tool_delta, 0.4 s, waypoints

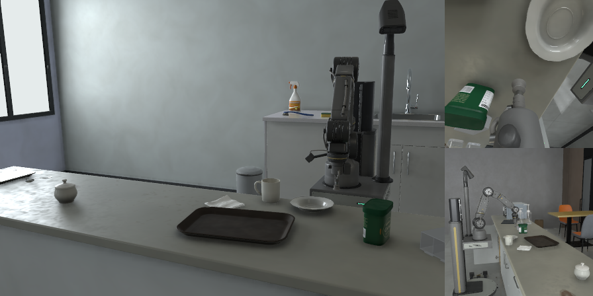R 377 406 1365, 0 100 0, 4 0 100, 40. Base. Camera 515, 0 18 98, 100 2 0

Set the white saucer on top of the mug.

R555608537499499477500 B500500500
